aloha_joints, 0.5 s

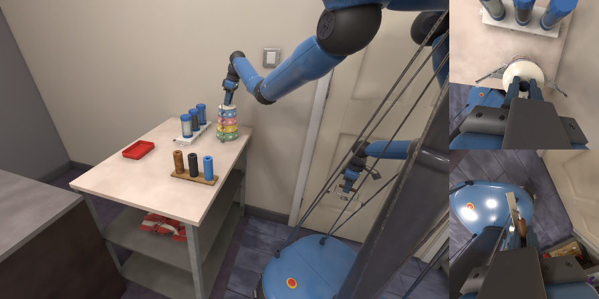R joints -8 -41 108 0 -67 -7, 146 -207 656, 0 0 -100, 26 -96 0, 14. L joints -12 49 62 -11 -102 48, 716 120 985, 18 15 -97, 63 -78 0, 23. Torso joints 670. Base. Camera -221 682 1333, 75 -43 -51, -50 -86 -1
[-0.213, 0.857, 1.075, -0.189, -1.776, 0.836, 0.24, -0.139, -0.722, 1.893, -0.001, -1.170, -0.127, 0.15, 0.670, 0.000, 0.000, 0.000]

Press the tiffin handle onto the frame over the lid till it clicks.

[-0.213, 0.860, 1.079, -0.189, -1.783, 0.834, 0.44, -0.138, -0.722, 1.893, 0.000, -1.171, -0.127, 0.00, 0.670, 0.000, 0.000, 0.000]
